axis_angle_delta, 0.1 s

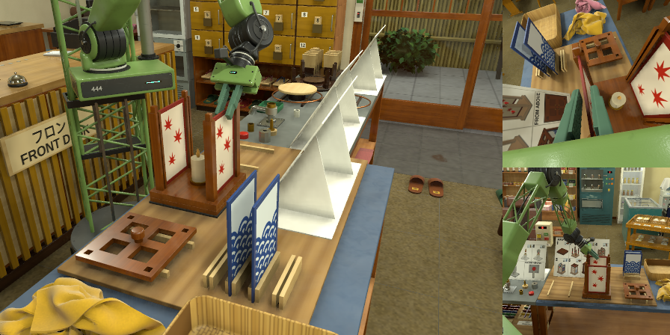R 882 104 231, 48 -57 -67, -76 -65 0, 16. Base. Camera 1764 -292 566, -79 43 -43, 47 88 1

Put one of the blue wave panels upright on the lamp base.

position: 0.0 0.0 0.2
base: 0.0 0.0 0.0
